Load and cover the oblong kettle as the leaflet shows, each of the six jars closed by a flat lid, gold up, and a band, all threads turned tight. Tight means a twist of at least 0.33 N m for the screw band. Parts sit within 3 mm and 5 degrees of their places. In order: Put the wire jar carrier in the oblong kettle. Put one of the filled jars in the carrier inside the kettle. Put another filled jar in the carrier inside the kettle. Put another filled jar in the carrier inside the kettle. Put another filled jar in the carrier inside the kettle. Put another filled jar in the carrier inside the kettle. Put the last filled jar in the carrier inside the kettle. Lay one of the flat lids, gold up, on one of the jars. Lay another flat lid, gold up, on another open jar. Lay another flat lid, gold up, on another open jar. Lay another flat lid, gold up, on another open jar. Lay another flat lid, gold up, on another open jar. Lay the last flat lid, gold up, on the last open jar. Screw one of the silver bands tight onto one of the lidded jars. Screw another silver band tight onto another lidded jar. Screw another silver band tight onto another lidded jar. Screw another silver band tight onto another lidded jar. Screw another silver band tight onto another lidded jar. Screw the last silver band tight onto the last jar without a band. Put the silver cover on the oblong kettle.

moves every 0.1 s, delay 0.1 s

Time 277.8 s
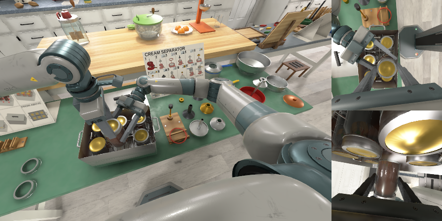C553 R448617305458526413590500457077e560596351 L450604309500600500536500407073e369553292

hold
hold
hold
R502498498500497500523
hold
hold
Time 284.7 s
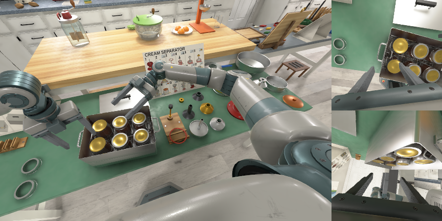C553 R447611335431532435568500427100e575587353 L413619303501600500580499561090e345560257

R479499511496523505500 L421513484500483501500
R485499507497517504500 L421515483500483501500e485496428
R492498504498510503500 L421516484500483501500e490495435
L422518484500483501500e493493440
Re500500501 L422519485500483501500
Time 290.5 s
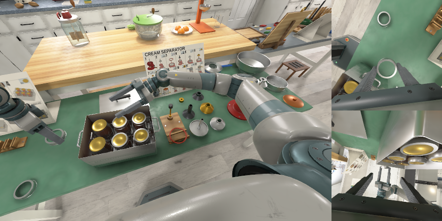C553 R441611339415526453548500412100e581590351 L384625311500600500412500547073e339562238

L567470530500450500500
L568474530500450500500
L567483530500450500500
L563495528500453499500
L547512520500464499500
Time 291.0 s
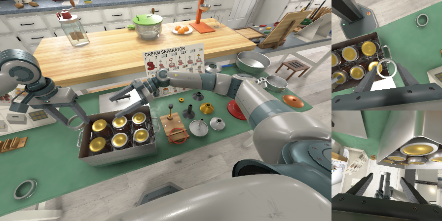C553 R441611339415526453548500412100e581590351 L409614322499600500401499483073e348560265

L528525512501478500500
L512524504501489500500
L504516500
hold
hold
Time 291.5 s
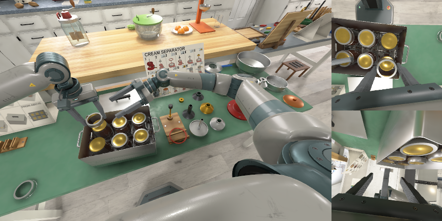C553 R441611339415526453548500412100e581590351 L421621328500600500412500453073e355564275

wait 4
L500499499
L499500499
hold
hold
hold
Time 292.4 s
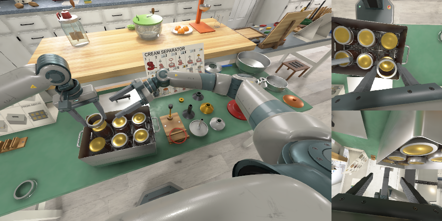C553 R441611339415526453548500412100e581590351 L420621328500600500412500452073e355565275

hold
L501508498
L501517497
L501522497e499509497
L500521498e500508498
L500517499e500508498
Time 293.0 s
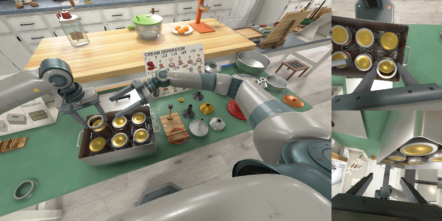C553 R441611339415526453548500412100e581590351 L420625327500600500412500452073e355567274

L500515499
L501513499
L500512499
L500509499
hold
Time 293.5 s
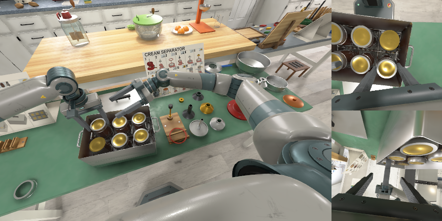C553 R441611339415526453548500412100e581590351 L420632327500600500412500452073e355570273

hold
hold
L500505499500514500500
L500505499500529500500
L500505499500541500500
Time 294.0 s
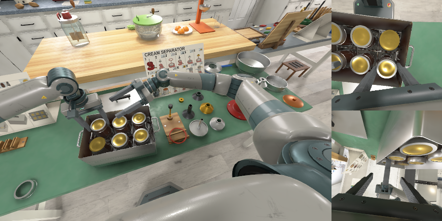C552 R441611339415526453548500412100e581590351 L420632328500600500411500454073e355570274

L500505499500546500500
L500505499500548500500
L500505499500549500500
L500505499500549500500e500496501
L500505499500549500500
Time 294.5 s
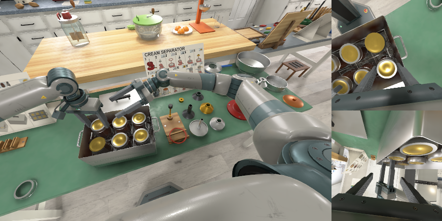C552 R441611339415526453548500412100e581590351 L420632328500600500400500509073e355569274

L500505499500549500500
L500505499500549500500
L500505499500549500500
L500505499500549500500
L500505499500549500500
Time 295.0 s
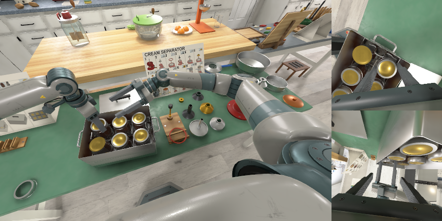C552 R441611339415526453548500412100e581590351 L420632328500600500426500567073e354566274

L500505499500549500500
L500505499500549500500e501495502
L500505499500547500500e501496502
L500505499500535500500
L500503499
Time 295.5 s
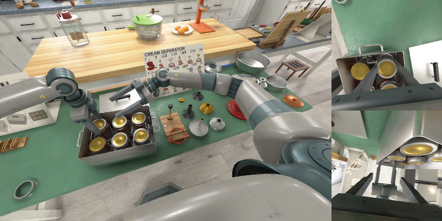C552 R441611339415526453548500412100e581590351 L420632328500600500480500598073e354564274

L500492499
L500481499500500500500
L500472499500481500500
L501466499500459500500
L502467498500441501500
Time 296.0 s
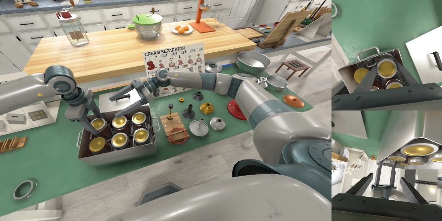C553 R441611339415526453548500412100e581590350 L420629327500600500494500600073e354562273

L502467498500433501500
L502469499501430500500e500486502
L502470499501429500500e500485502
L501471499501428500500e502485503
L501472499500428500500e501485503
